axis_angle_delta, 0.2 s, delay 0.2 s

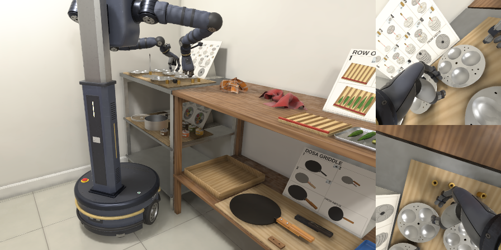R 440 -315 918, 72 34 -60, -43 -47 -77, 29, tips 15 25 124, 23 69 125, 7 69 125, -10 40 66, -21 39 60. L 544 -165 912, 0 0 -100, -77 64 0, 29, tips 15 -25 124, 24 -69 126, 6 -69 125, -10 -40 66, -21 -39 60. Base. Camera -1289 -903 1168, 90 30 -33, 33 -94 2

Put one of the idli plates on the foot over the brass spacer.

right position: 0.0 0.0 0.0; gripper: 2.2; thumb: 0.1 0.9 -0.1; index: -0.1 -0.4 0.0; middle: -0.1 -0.4 -0.1; ring: 0.0 0.0 -0.1; little: 0.0 0.0 0.0
left position: 0.0 0.0 -1.0; gripper: 2.9; thumb: 0.0 0.0 0.0; index: 0.0 0.0 0.0; middle: 0.0 0.0 0.0; ring: 0.0 0.0 0.0; little: 0.0 0.0 0.0
base: 0.0 0.0 0.0
